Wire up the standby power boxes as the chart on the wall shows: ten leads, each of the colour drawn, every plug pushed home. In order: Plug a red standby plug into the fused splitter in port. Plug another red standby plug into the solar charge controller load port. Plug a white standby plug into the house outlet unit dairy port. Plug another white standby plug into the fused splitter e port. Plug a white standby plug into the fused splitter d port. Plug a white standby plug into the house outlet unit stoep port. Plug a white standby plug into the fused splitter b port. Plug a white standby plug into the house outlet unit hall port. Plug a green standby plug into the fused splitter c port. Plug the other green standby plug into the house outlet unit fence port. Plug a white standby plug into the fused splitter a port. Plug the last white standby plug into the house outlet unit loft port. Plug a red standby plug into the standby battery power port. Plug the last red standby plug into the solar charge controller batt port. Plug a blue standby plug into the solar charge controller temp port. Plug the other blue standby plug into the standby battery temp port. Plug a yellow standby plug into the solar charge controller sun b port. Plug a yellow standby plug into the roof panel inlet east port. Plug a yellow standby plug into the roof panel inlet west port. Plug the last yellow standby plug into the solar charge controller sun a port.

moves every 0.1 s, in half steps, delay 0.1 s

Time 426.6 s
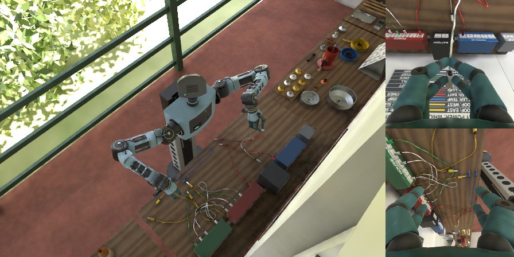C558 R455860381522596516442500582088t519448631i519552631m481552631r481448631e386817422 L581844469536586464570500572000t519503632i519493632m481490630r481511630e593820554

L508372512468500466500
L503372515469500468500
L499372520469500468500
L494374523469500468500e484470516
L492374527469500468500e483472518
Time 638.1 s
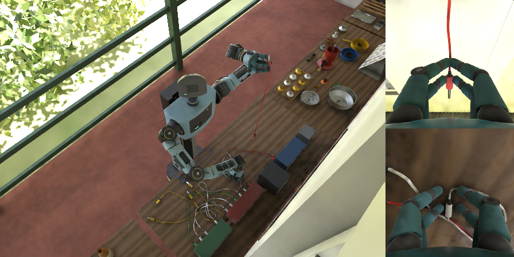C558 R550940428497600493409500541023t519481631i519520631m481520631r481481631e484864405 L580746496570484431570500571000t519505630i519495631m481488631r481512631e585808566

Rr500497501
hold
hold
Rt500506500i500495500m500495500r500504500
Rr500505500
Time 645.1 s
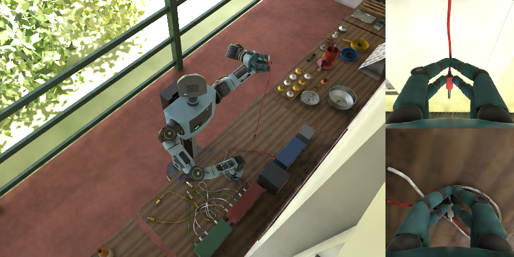C558 R550940428496600492409500541000t519498631i519508632m481511630r481490631e484864405 L580746496570484431570500571000t519505630i519495631m481488631r481512631e585808566

hold
hold
hold
hold
hold
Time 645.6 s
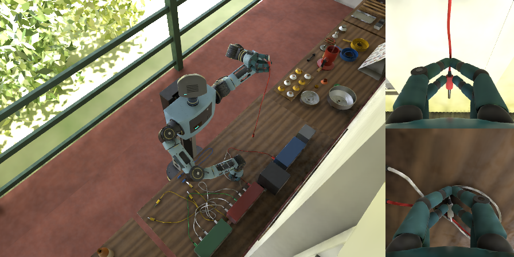C558 R550940428496600492409500541000t519498631i519508632m481511630r481490631e484864405 L580746496570484431570500571000t519505630i519495631m481488631r481512631e585808566

hold
hold
hold
hold
hold
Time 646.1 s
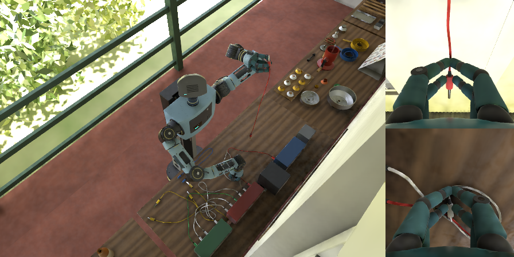C558 R550940428496600492409500541000t519498631i519508632m481511630r481490631e484864405 L580746496570484431570500571000t519505630i519495631m481488631r481512631e585808566

hold
hold
hold
hold
hold
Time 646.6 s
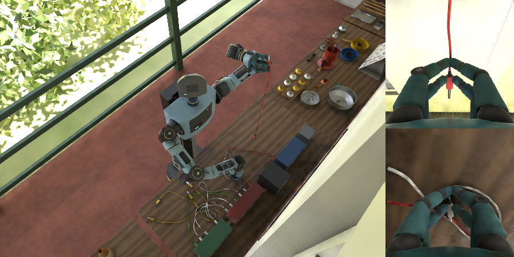C558 R550940428496600492409500541000t519498631i519508632m481511630r481490631e484864405 L580746496570484431570500571000t519505630i519495631m481488631r481512631e585808566

hold
hold
hold
hold
hold
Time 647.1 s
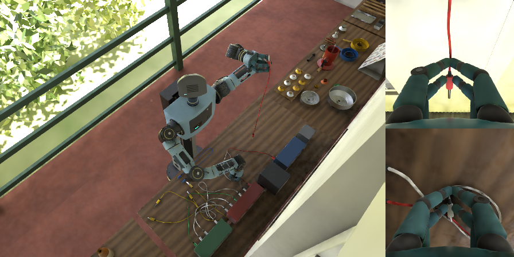C558 R550940428496600492409500541000t519498631i519508632m481511630r481490631e484864405 L580746496570484431570500571000t519505630i519495631m481488631r481512631e585808566

hold
hold
hold
hold
hold
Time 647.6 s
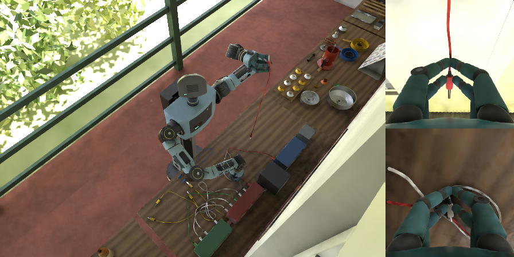C558 R550940428496600492409500541000t519498631i519508632m481511630r481490631e484864405 L580746496570484431570500571000t519505630i519495631m481488631r481512631e585808566

hold
hold
hold
hold
hold
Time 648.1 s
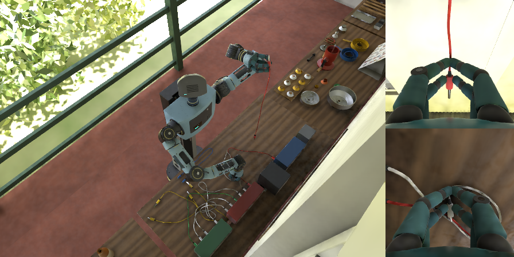C558 R550940428496600492409500541000t519498631i519508632m481511630r481490631e484864405 L580746496570484431570500571000t519505630i519495631m481488631r481512631e585808566

hold
hold
hold
hold
hold
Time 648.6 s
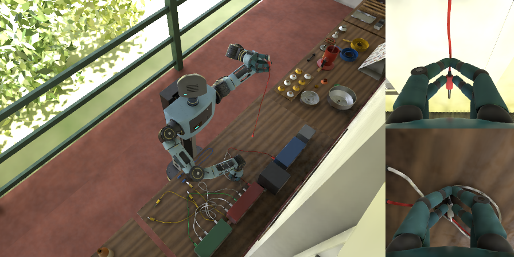C558 R550940428496600492409500541000t519498631i519508632m481511630r481490631e484864405 L580746496570484431570500571000t519505630i519495631m481488631r481512631e585808566

R496490498
R493474497
R483454492
R467440483500502500500
R439440471498514501500t500519489
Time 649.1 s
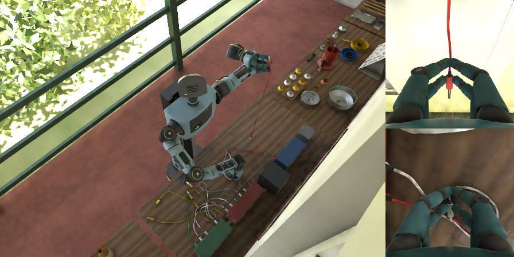C558 R550937427497600492409500541000t518498631i519508632m481511630r481490631e483863403 L580746496570484431570500571000t519505630i519495631m481488631r481512631e585808566

R416448458498528501500
R399460443498552501500
R394472432499570503500
R396484421498586504500
R402490412499596506500
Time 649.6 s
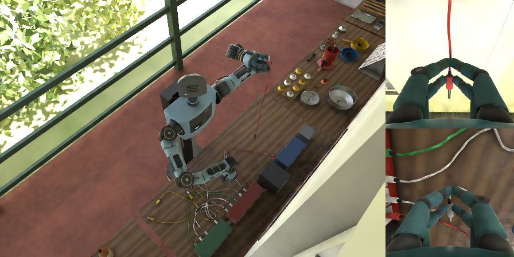C558 R536927420496600492418501557000t519498631i519508632m481511630r481490631e467860393 L580746496570484431570500571000t519505630i519495631m481488631r481512631e585808566

R406494407499602506500t500516490i500474484m500478488r500522488
R408496403499602506500t500509494i500484491m500487494r500513494e410482481
R410496402497602507500t500503498i500493497m500497499r500504499e413478486
R411498400500602507500t500503498i500494497e417478491
R411498403500602507500t500503498i500494497e420478496
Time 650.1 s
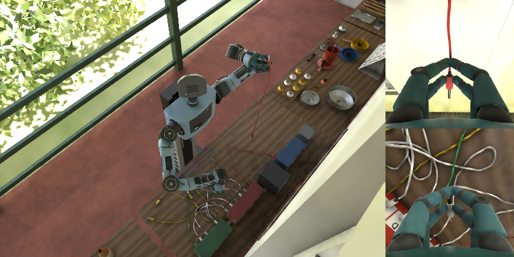C558 R515925400489599497479500598000t519497631i519508632m481512631r481489631e447857388 L580746496570484431570500571000t519505630i519495631m481488631r481512631e585808566

R413496402502602506500i500494497
R418496399501600504500t500503498r500505498
R423498393501598504500
R437498385501586504500i500495497
R452502383501570504500
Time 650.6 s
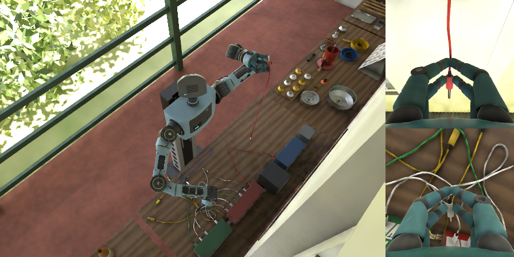C558 R498925380487599508548499588000t519496631i519509632m481512631r481489631e432853388 L580746496570484431570500571000t519505630i519495631m481488631r481512631e585808566

R477512387499546503500
R501524398498528501500t500503499i500495498
R520530419
R529532439t500502499
R528526462
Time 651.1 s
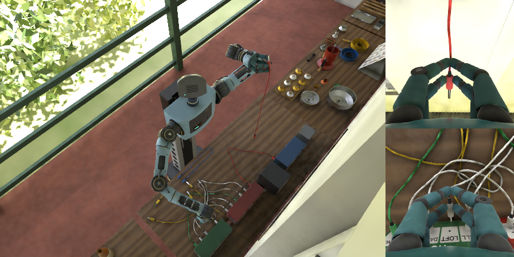C558 R494927359488598513575500567000t519496631i519509631m481512631r481489631e437854387 L580746496570484431570500571000t519505630i519495631m481488631r481512631e585808566

R523518477i500495498
R514510488
hold
hold
hold
